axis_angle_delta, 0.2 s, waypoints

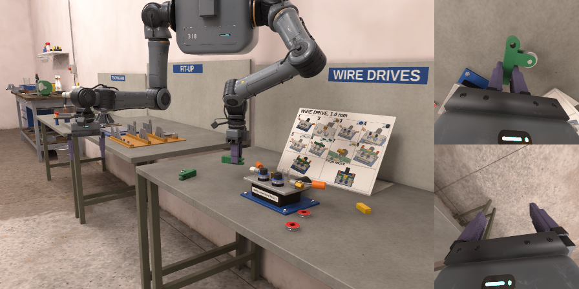R 407 -367 137, 4 1 -100, 65 -76 2, 94. L 164 127 96, 0 0 -100, -99 15 0, 20. Base. Camera 1463 452 442, -93 -29 -21, -29 96 -1

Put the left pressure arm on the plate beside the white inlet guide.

left position: 0.4 0.8 2.3; rotation: -0.09 -0.04 1.00 7.5; gripper: 0.0
base: 0.0 0.0 0.0
